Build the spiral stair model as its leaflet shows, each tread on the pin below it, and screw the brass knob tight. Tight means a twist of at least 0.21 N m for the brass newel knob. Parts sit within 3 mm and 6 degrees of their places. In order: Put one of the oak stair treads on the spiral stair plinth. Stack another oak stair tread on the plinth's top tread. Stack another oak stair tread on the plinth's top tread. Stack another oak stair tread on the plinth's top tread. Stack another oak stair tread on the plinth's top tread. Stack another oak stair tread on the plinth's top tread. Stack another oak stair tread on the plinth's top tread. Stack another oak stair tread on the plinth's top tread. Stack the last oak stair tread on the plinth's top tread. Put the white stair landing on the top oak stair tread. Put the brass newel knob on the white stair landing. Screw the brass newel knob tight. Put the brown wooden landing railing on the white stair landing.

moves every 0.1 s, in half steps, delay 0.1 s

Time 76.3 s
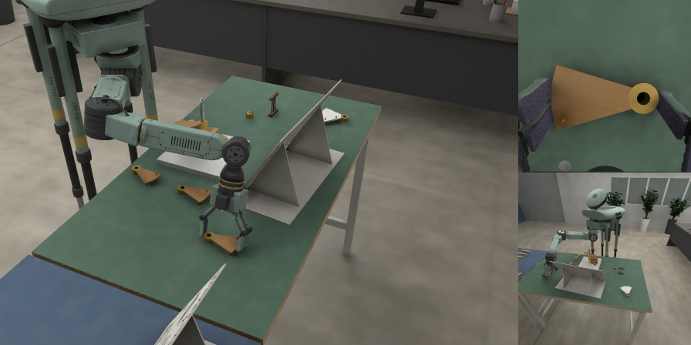C536 R478732499484593466409500542104e400663538

hold
hold
R500498500
R499486501
R496468504500502500500
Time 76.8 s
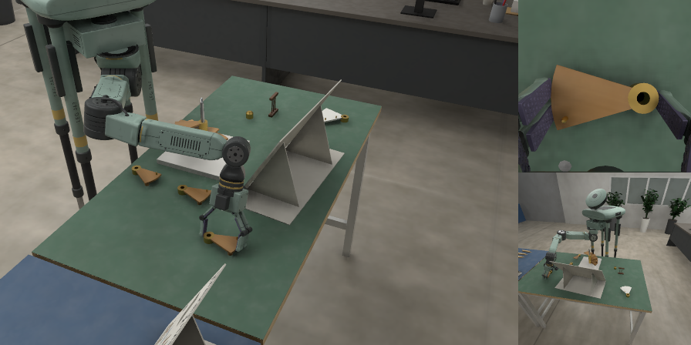C536 R478732499484593466409500542104e400663538

R489444515503510497500
R477426531504520496500
R461418554508536494500
R448420577511550491500
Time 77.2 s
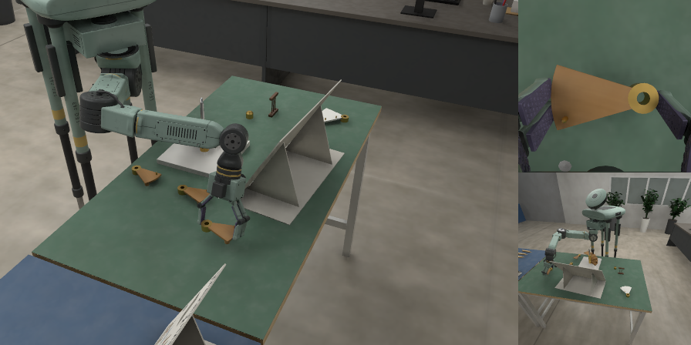C536 R476721502484593468412502548104e397658539

R443428594512560492500
R444434606511566494500
R450440614511568497500
R454444615511566500500
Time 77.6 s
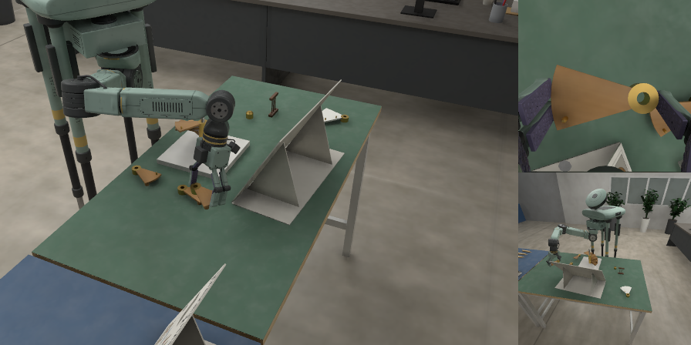C536 R464706521481596482439503579104e386649541

R461446616510564501500
R468446620509564502500
R474444623509562505500
R477444623506560508500e493458523
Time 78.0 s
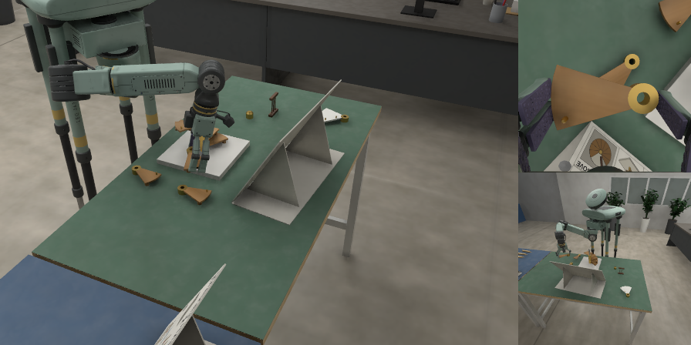C536 R456694546477597497482499598104e380640545

R480444625505560510500e502476513
R484448624505558510500e510496501
R488450625505558513500e521504495
R491454622505554513500e528504496
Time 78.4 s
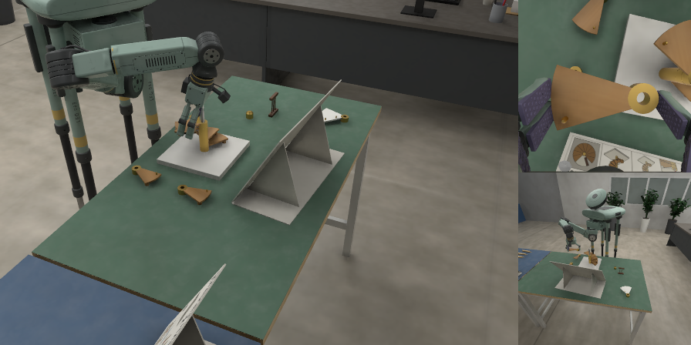C536 R452683572473596510525497597104e380634548

R492466607505546513500e531508493
R494478589503540511500e534514490
R497498560503526508500e524512492
R500510535503514506500e511506497
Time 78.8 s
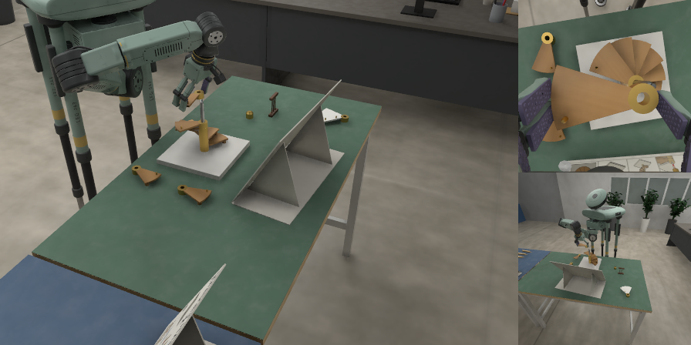C536 R450675594471594521556499583104e386635547

R501510514
R502502504500502500500
hold
hold
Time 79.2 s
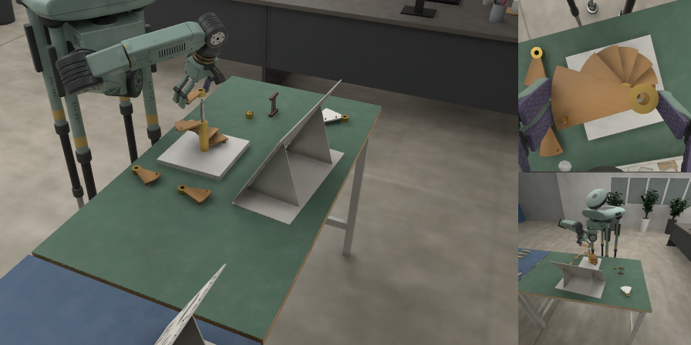C536 R450677599470593523562500579104e387636547

R500510500
R501520499
R501526499
R500526500
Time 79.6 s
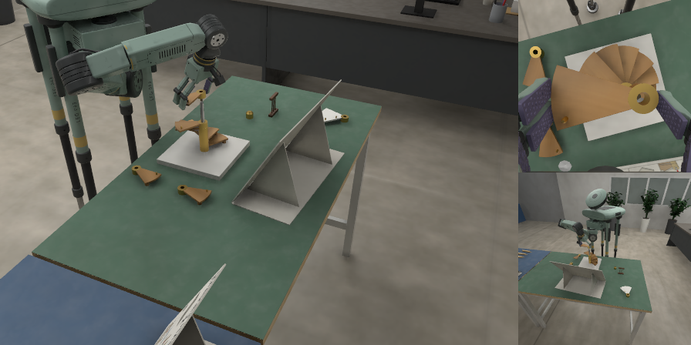C536 R450679599470593523562500579104e388636546

R500532500
R500538500
R500552500
R500564500
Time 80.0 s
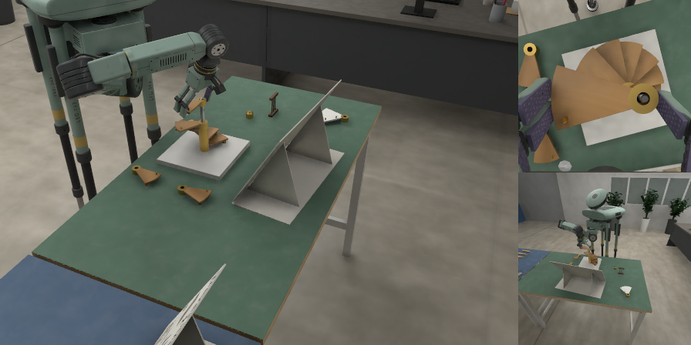C536 R450686599470593523562500579104e388639545

R500558500
R500546500
R500530500
R500518500
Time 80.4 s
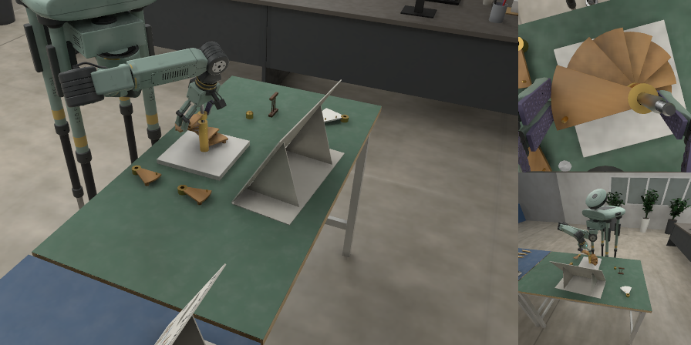C536 R450698599470593523562500579104e388644543

R501510499
hold
hold
R500502500500500500516
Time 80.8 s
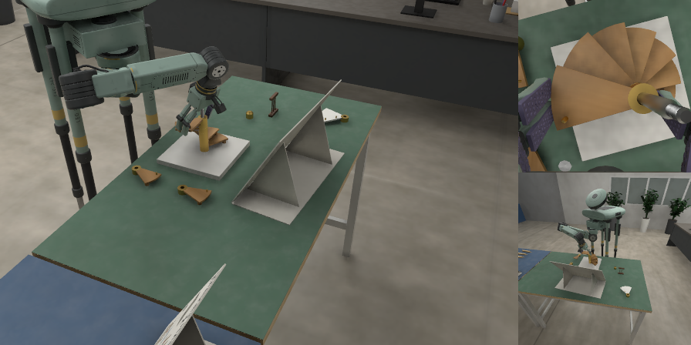C536 R450701599470593523561500579104e388645542

hold
hold
hold
hold
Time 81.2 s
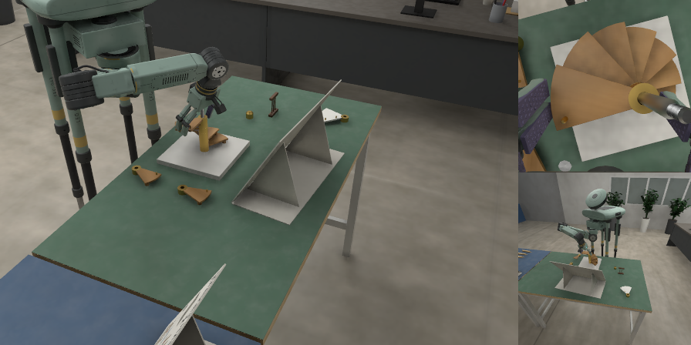C536 R450701599470593523561500579113e388645542

hold
R503492497
R508480491500496500500
R519472474500486497500
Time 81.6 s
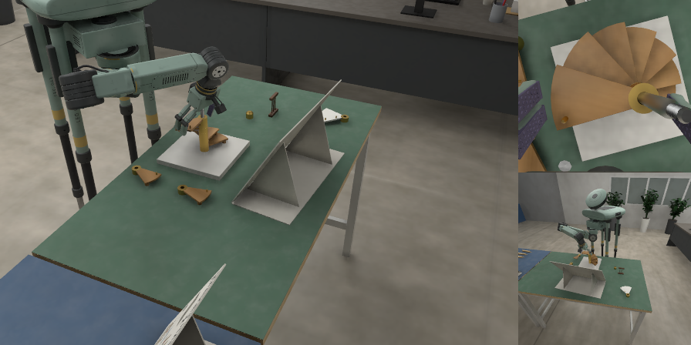C536 R450700598470593523561500579120e388645543

R530472449500470492500
R539486425501450487500
R541506405501430484500e518522492
R538526396499418486500e510514495
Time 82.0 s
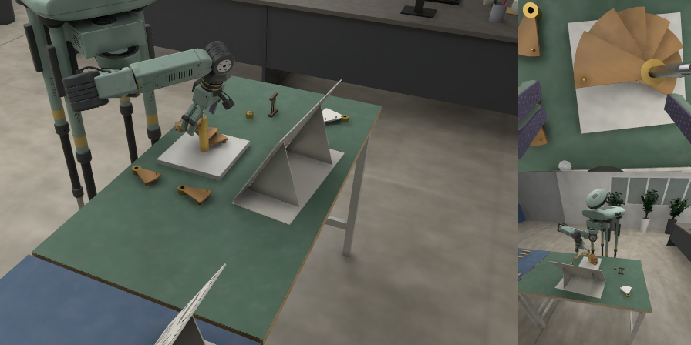C536 R455695591471594519548497587120e391647542

R528538398498412487500e501506499
R518550403495408490500e490494502
R505556412491410495500e480496501
R488560424489412500500e473516494
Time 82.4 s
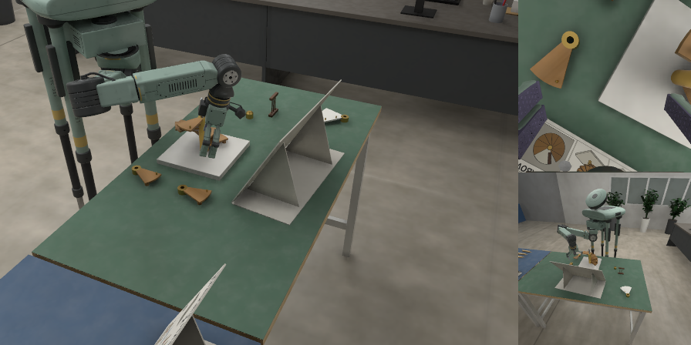C536 R463703567474597500481495598120e392649541

R475566436487412502500e461528492
R465566449486418506500e453528492
R462562465486432509500
R465554479489450509500
